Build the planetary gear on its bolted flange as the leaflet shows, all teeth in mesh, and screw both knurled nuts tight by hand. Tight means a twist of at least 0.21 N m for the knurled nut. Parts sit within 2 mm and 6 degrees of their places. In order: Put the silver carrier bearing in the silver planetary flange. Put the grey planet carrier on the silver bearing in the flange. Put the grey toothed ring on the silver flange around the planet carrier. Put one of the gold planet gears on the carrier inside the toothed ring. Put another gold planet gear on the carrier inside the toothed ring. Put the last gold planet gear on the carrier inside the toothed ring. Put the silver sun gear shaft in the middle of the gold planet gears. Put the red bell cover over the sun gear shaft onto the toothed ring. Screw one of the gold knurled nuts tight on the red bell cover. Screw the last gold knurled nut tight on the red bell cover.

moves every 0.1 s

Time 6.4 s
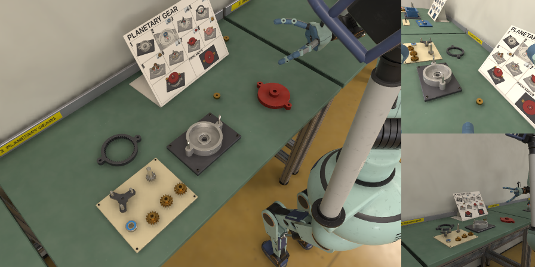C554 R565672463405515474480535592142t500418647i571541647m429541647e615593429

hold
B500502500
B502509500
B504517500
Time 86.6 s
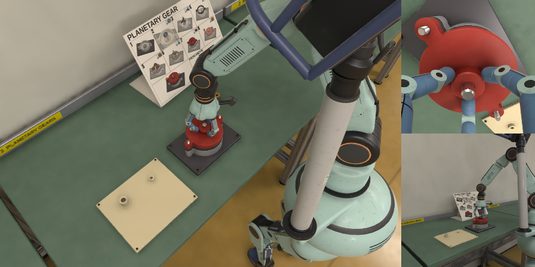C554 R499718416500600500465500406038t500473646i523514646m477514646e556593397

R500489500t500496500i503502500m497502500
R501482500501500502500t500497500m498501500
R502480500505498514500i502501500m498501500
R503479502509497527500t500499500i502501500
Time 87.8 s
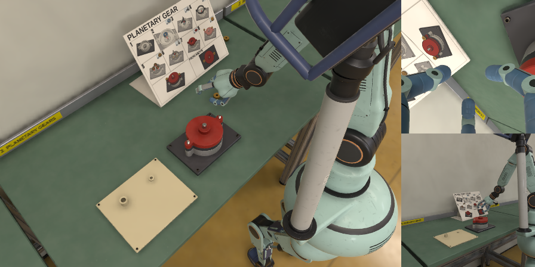C554 R503707447444574538472526408047t500468646i527516647m472516646e575585395

R513523547507496485500
R514524542502496483500
R511519530499496486500
R507513517498498490500
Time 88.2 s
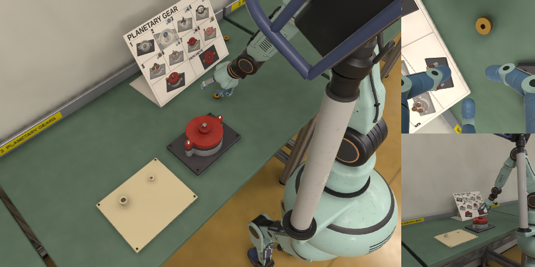C554 R508715462458583537484533407047t500468646i527516647m472516646e569590405

R504509510497499492500
R505508511497499492500
R507508513497499492500
R505508511497498493500
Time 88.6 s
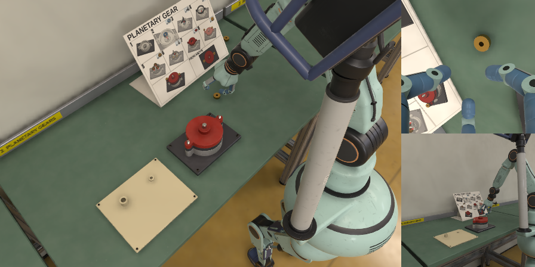C554 R510719466468589533489531405047t500468646i527516647m472516646e566593409

R503507509496498494500
R503511511492497490500
R503518513485495483500
R502521512482494480500
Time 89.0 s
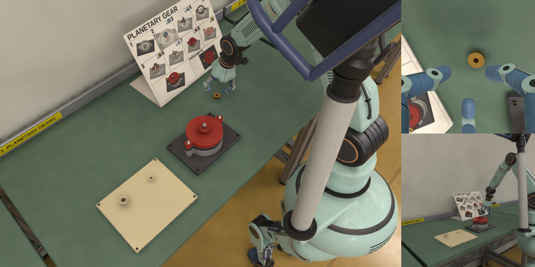C554 R512726470484597516500516401047t500468646i527516647m472516646e562598416

R501518507482494481500
R500513502486496486500
R500506500
hold
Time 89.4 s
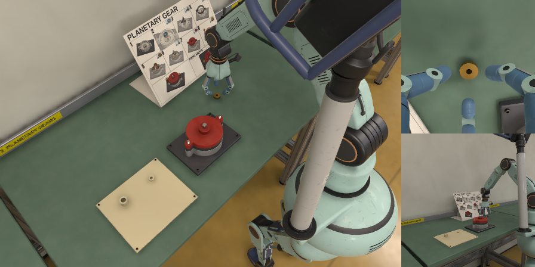C554 R512730471500600500506500400047t500468646i527516647m472516646e554607424

R501500499500500500500
hold
R500507500t500502499i497498499m502498499
R500518500t500509497i489493496m511493496
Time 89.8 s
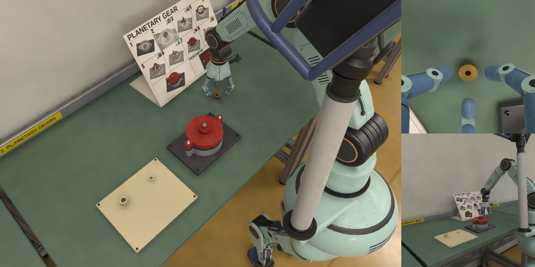C554 R512732471500600500506500400044t500470646i526515646m474515646e554608424

R500522500t500503499i496498499m503498499
R500517500t500509498i489494496m511494497
R500510500t500500501i499500501m501500501
Rt500508498i490494496m510494496
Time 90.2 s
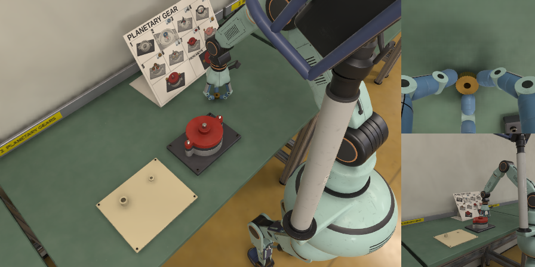C554 R512739471500600500506500400027t500477645i518510644m482511644e552612427

Rt500495502i508504503m493504503
hold
Rt500493503i510506504m492505504
Rt500503501i498499501m502499501
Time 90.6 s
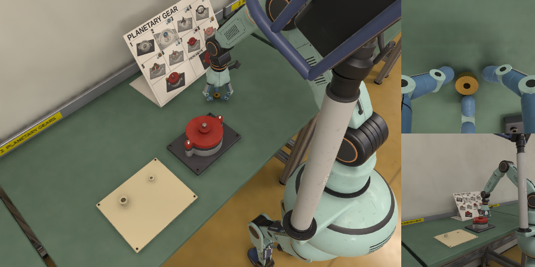C554 R512739471500600500506500400041t500472647i525514647m475514647e552612427

Ri496498500
Rt500506499i494497499m506497499
Rt500506500i495497500m505497500
Rt500505500i496497500m505497500
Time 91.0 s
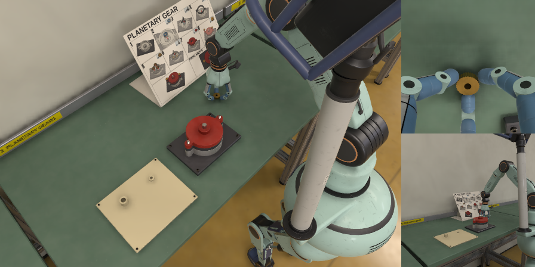C554 R512739471500600500506500400026t500479647i519511647m481511647e552612427

Rt500505500i496498500m504497500
Rt500499500i498499500m500500499
Rt500507497i492496496m508495496
Rt500513494i486492492m515491492
hold
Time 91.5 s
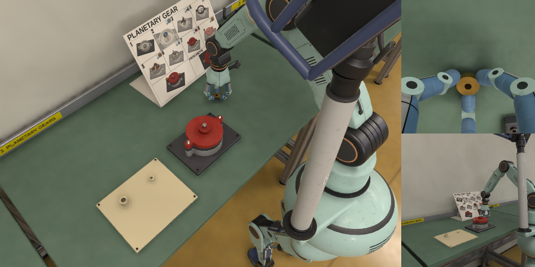C554 R512739471500600500506500400023t500481647i516510646m483510647e552612427

Ri488493494
Rt500511495
hold
hold
R500494500500498500500
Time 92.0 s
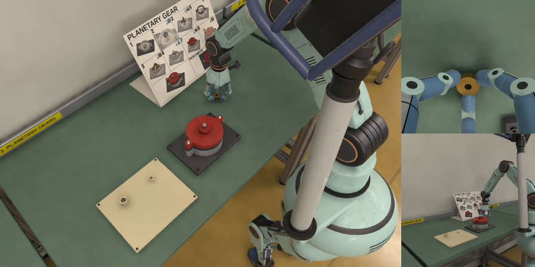C554 R512739471500600500506500400022t500481647i516510646m483510647e552612427

R500487499500496500500
R500478497500492500500
R500471493500487500500
R500465483500483500500
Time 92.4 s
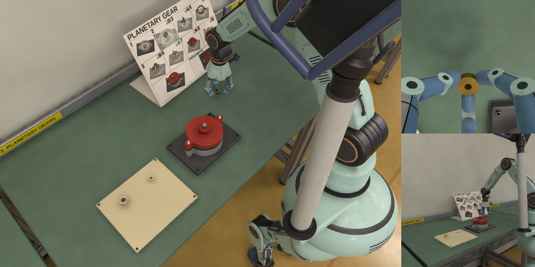C554 R512728469500600500521500402022t500481647i516510646m483510647e555607423

R500461473500481500500
R500464463500480500500t500512494i487492493m515490492
R500469457499480499500t500513494i485491492m517489491
R500475453499480499500t500515493i484490491m518488489
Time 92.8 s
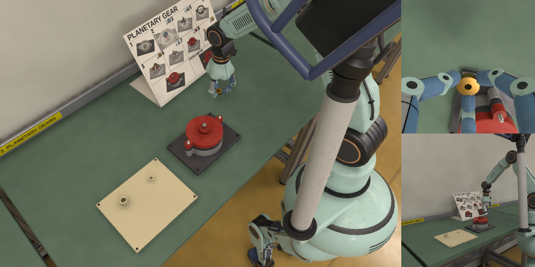C554 R512713452500600500549501413022t500481646i516509646m483510646e562595410

R500480452499480500500i483489490m519488489
R500486452499482500500
R500492455499484500500
R500502468499487500500
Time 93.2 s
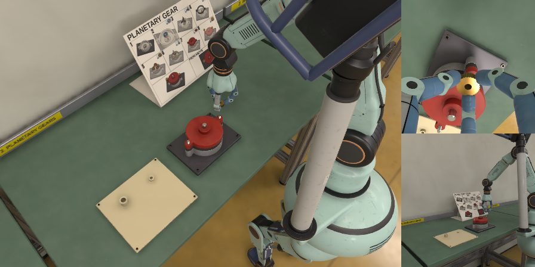C554 R513708432499600500570501428022t500481646i516509646m483510646e568588399

R500509480499490500500
R499508491t500513494i485492492m516489491
Rt500511495i488493494m513490493
hold
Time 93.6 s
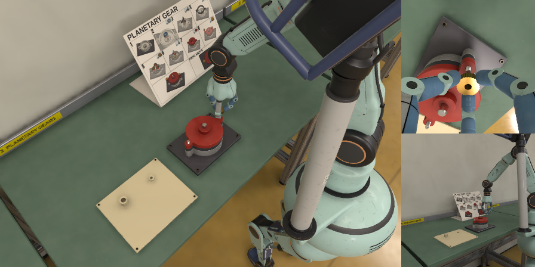C554 R513711429500600500574500433022t500481646i516509646m483510646e568588398

hold
R500506501
R500511501
R500511500501500499500
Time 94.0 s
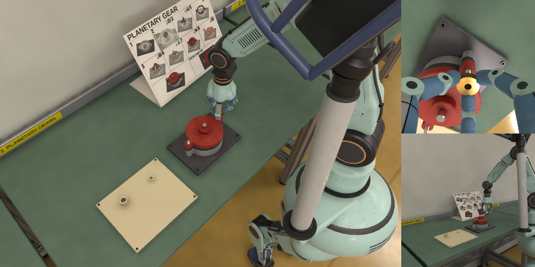C554 R513714429500600500574500433022t500481646i516509646m483510646e566589399

R500508500
R500506500
R500506500
R500505500
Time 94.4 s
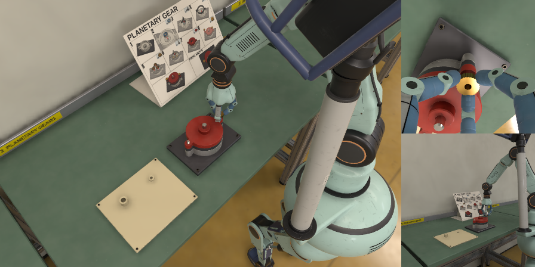C554 R513717429500600500574500433022t500481646i516509646m483510646e564590400

R500503500
Rt500512495i487492493m514490492
Rt500513494i485491492m516489491
Rt500511495i488493494m513490493
hold
R500501500500504500500t500513494i485491492m516489491
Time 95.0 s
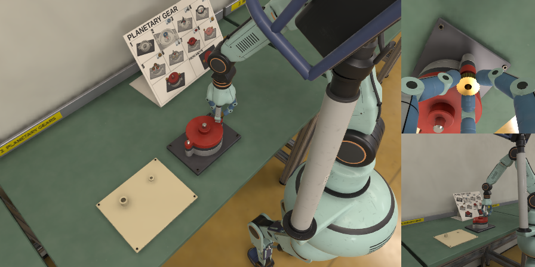C554 R513717429500600500573500432022t500481646i516509646m483510646e564590400

R500501500500524500500t500511495i488493494m513490493
R500500500500547500500t500512495i487493494m514489493
R500501500500559501500t500513494i485492492m515488491
R500501499500561501500t500515493i483491491m517487490
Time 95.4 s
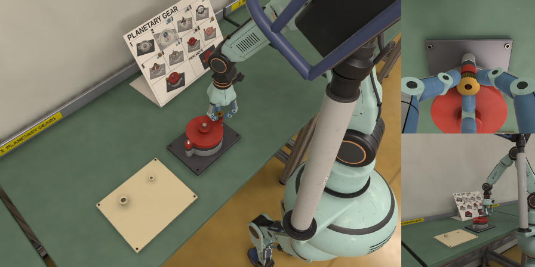C554 R513717429499600501514501401022t500481646i517509646m483510646e564590400

R500500499500559500500i482490490m518487489
R500501500499560500500
R500501500499560500500
R500500500500560500500
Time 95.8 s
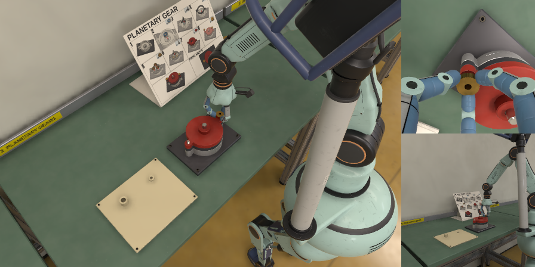C554 R513717429500600500431500427022t500481646i516509646m483510646e564590400

R500501500500560500500
R500501500500559500500
R500500500500559500500
R500501500500560501500
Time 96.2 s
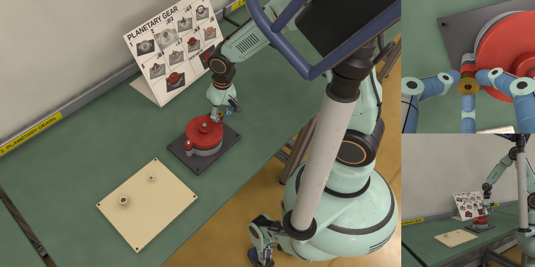C554 R513717429500600501400500508022t500481646i516509646m483510646e564590400

R500501500500560501500
R500500500499560501500
R500501500499560500500
R500501500500560500500
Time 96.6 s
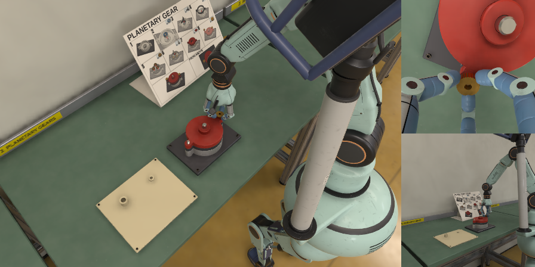C554 R513717429500600500444500583022t500481646i516509646m483510646e564590400

R500500500500559500500
R501501500500560501500i482491490m517486489
R501501500500560501500
R500501500500559500500
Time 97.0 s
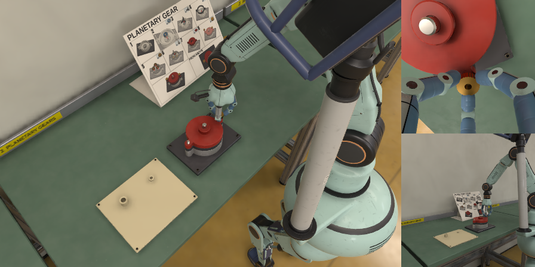C554 R513717429500600500530500595022t500481646i516509646m483510646e564590400

R500501500500559500500
R500501499500559500500
R501501499500560500500
R501501500500560500500
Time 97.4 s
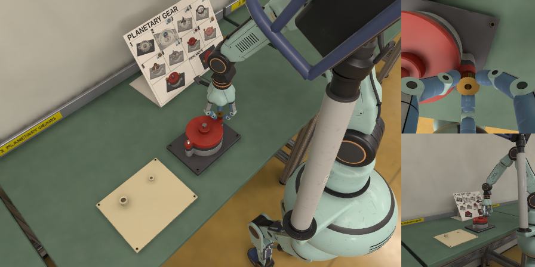C554 R513717429500600500593500536022t500481646i516509646m483510646e564590400

R500501499500559500500
R500501499500555500500
R500501499500535500500
R500501499500513500500
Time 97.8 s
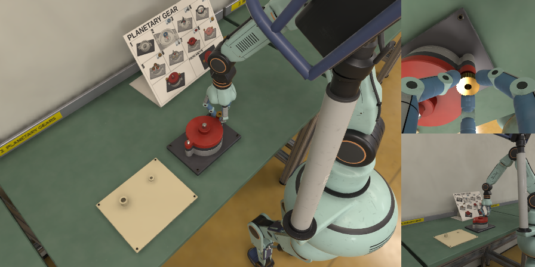C554 R513717429500600500596500473022t500481646i516509646m483509646e564590400

hold
R500500499500500500500
R500501499t500512495i486493494m513489493
Rt500504498i495498498m505496498
R500501499500495500500t500499500i501500500m499500500
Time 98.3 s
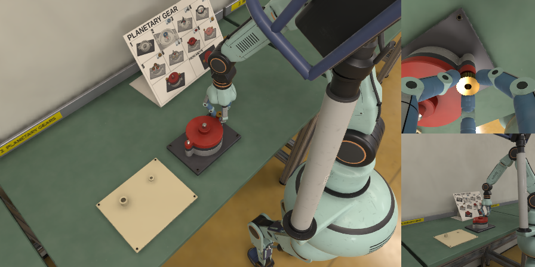C554 R513717429500600500596500473023t500480647i517509646m483510647e564590400

R500501500500474500500t500497500i502502500m497502500
R500501500500452500500t500496500i504502500m496502500
R500500500500441500500m497502500
R500499500500439500500t500498500
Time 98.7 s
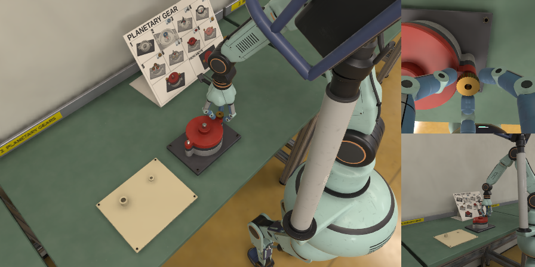C554 R513718429500600500591500542032t500476647i521511646m479512647e564590400

R500499500501439500500t500498500i501501500
R500500500501441500500i501501500m499501500
R500500500500441500500
R500500500500440499500
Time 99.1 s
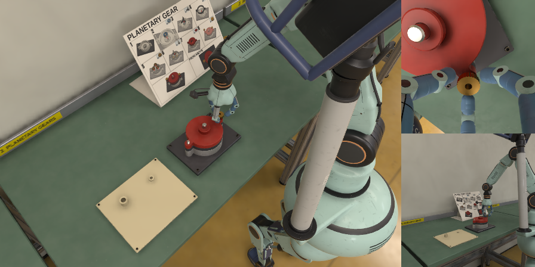C554 R513717429500600501525500597034t500474647i522512647m478513647e564590400

R500500500500440499500
R500500500500439500500
R500500500500440500500
R500500500500441500500
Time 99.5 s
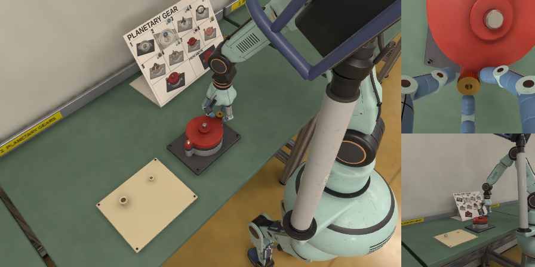C554 R513717429500600501440499580035t500474647i522512647m478513647e564590400

R500500500500440499500
R500500500500439499500
R500500500500440500500
R500500500500440500500
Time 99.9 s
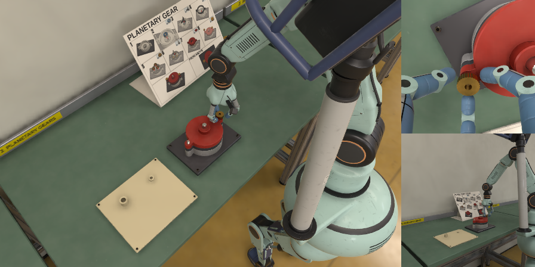C554 R513717429500600500400500503035t500474647i522512647m478513647e564590400

R500499500500440500500
R499499500500440500500
R500500500500440500500
R500500500501440499500
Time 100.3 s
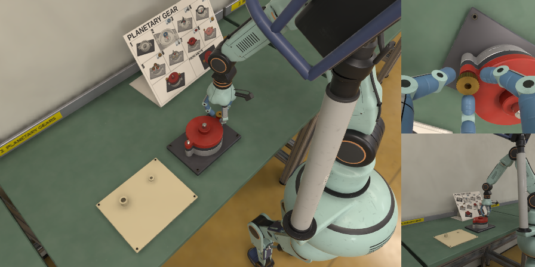C554 R513717429500600500436500423035t500474647i522512647m478513647e564590400

R500500500501440499500
R500500500500440500500
R500500500500439500500
R500500500500441500500
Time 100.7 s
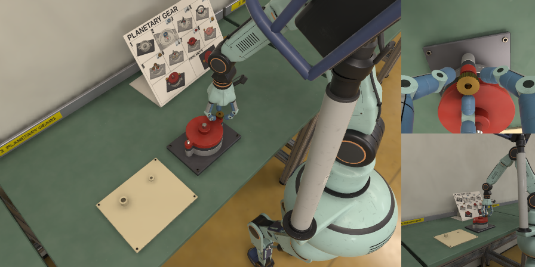C554 R513717429500600500520500402035t500474647i522512647m478513647e564590400

R500500500500440500500
R500500500500444500500
R500499500500465500500
hold
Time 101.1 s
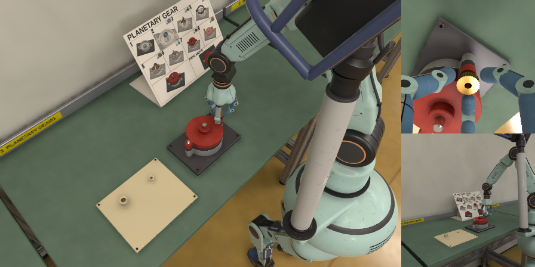C554 R513717429500600500575500434035t500474647i522512647m478513647e564590400

R500500500500498500500
hold
hold
Rt500505500i496498500m504497500
hold
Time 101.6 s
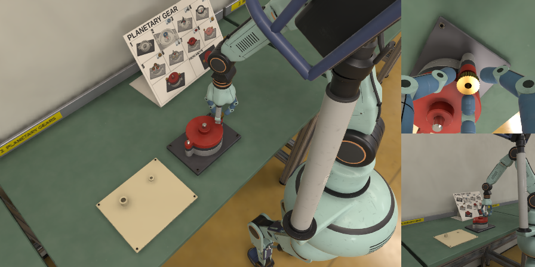C554 R513717429500600500575500434033t500476647i521512647m479512647e564590400

Rt500505500i496498500m504497500
Rt500505500i496498500m505498500
Rt500501500i496498500m505498500
Rt500503498i496498498m504498498
Rt500508496i490494495m510494495
Rt500513494i485491491m515491491
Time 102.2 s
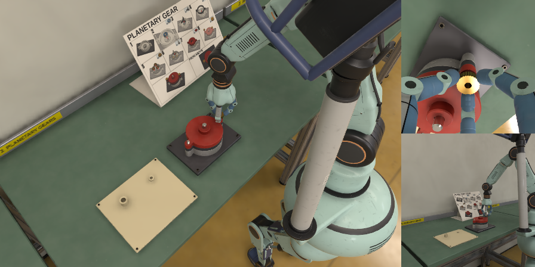C554 R513717429500600500575500434024t500480646i517510647m483510647e564590400

R500500500500504500500t500514494i484491491m516491491
R500500500500525500500t500513494
R500500500500548500500
R501500500500558500500
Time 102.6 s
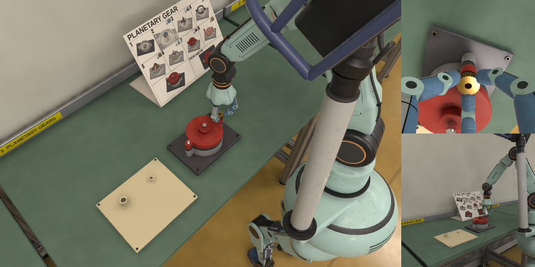C554 R513717429500600500546500411022t500481646i517509646m484510646e564590400

R501500500500559500500
R500500499500560500500
R500499499500560500500
R500500500500560500500
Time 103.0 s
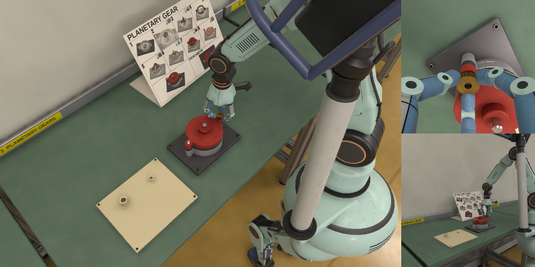C554 R513717429500600500460500408022t500481646i517509646m484509646e564590400

R500500500500560500500
R500499499500560500500
R500500499500560500500
R500500500500561501500
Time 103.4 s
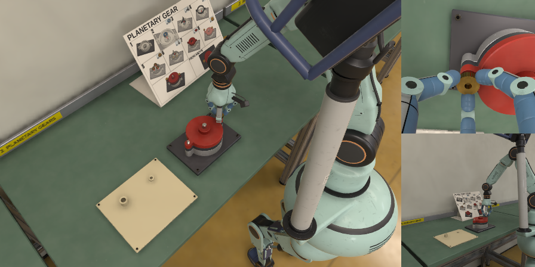C554 R513717429500600501404501474022t500481646i517509646m484509646e564590400

R500499500500560501500
R500499499499560500500
R500500499499560500500
R500500500500561500500i484493492m515490491
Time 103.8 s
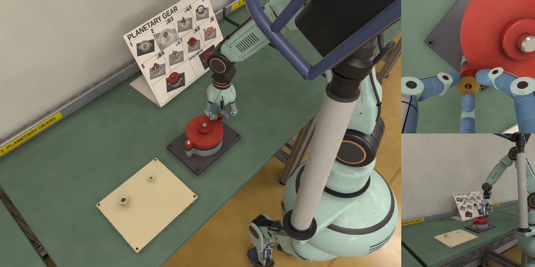C554 R513717429500600500419500558022t500481646i517509646m483510646e564590400

R500499500500561501500
R500500500500560501500
R500500500500560500500
R500499500500559500500
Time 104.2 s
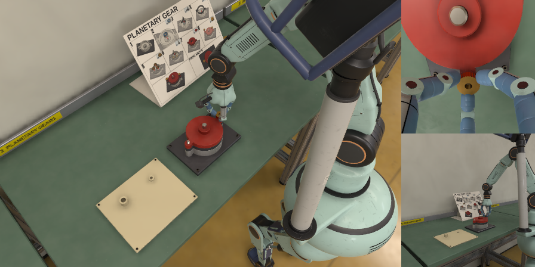C554 R513717429500600500496500600022t500481646i517510646m483509646e564590400

R500499500500560500500
R500500500500560500500
R500500500500560500500
R500499500500561500500
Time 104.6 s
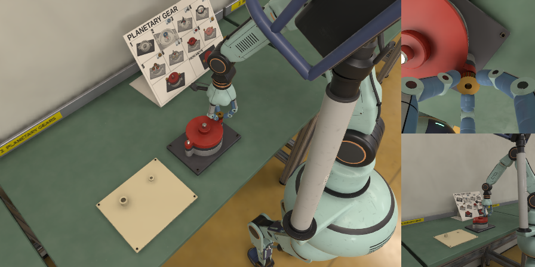C554 R513717429500600500575500566022t500481646i517510646m483509646e564590400

R500499500500561500500
R500500500500560500500
R500500500501556500500
R500499500501535500500
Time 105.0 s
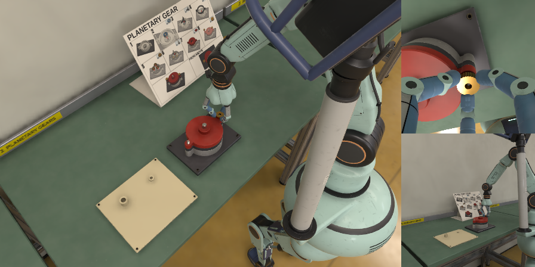C554 R513717429500600500599500485022t500481646i517510646m483509646e564590400

R500499500500513500500
hold
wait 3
R501499500
hold
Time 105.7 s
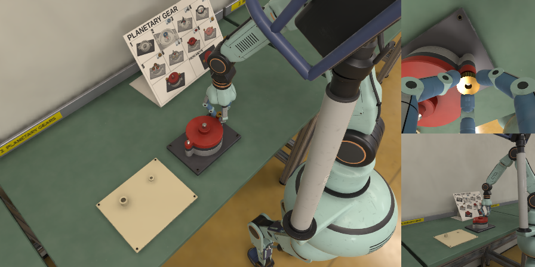C554 R513717429500600500596500474022t500481646i517510646m483509646e564590400

hold
Rt500506497i492496496m508495496
R500499500500496500500t500501500i499500500m501500500
R500499500500475500500t500498500i502501500m498501500
R500499500500452500500t500496500i503502500m497502500
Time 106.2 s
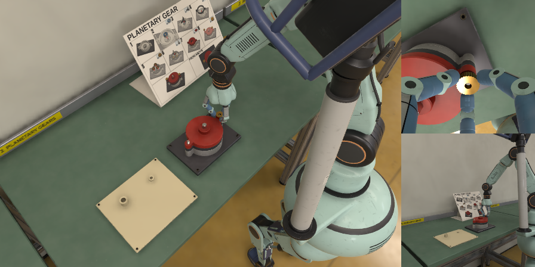C554 R513717429500600500599500489026t500479647i518511647m481509647e564590400

R500500500500442500500i503501500m497502500
R500500500500441500500
R501500500500441500500t500498500i502501500m498501500
R500500500500440500500m499501500
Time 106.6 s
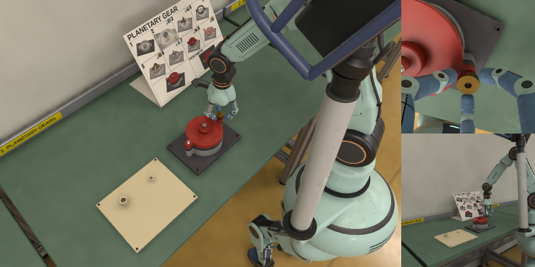C554 R513717429500600500572500569032t500476646i521512647m479511647e564590400

R500500500500440500500
R500500500500441500500m500501500
R500500500500440500500
R500500500500440500500
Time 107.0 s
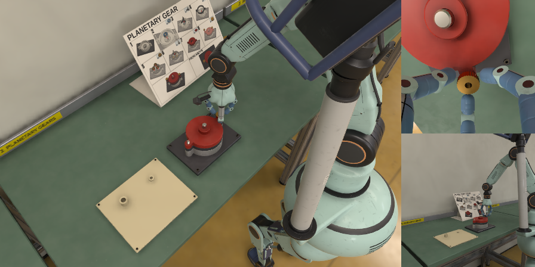C554 R513717429500600500490500600034t500475646i521512646m478512647e564590400

R500500500500440499500
R500500500500440499500
R500500500500440500500
R500500500500440500500
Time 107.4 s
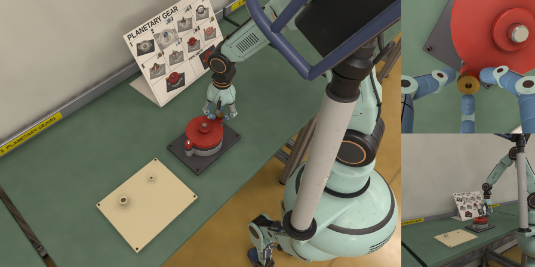C554 R513717429500600500416500555034t500475646i521512646m478513647e564590400

R500500500500440500500
R500500500500440500500
R500500500500440500500
R500500500500440500500
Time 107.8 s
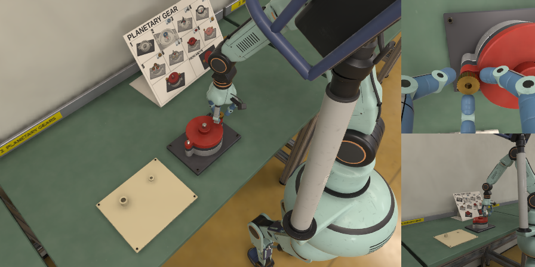C554 R513717429500600500405500469034t500475646i521512646m478513647e564590400

R500500500501440500500
R500500500501440500500
R500500500500440499500
R500500500500440499500
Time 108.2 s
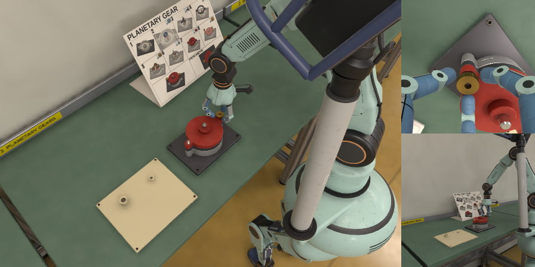C554 R513717429500600500465500406034t500475646i521512646m478513647e564590400

R500500500500440500500
R500500500500440500500
R500500500500440500500
R500500500500444500500
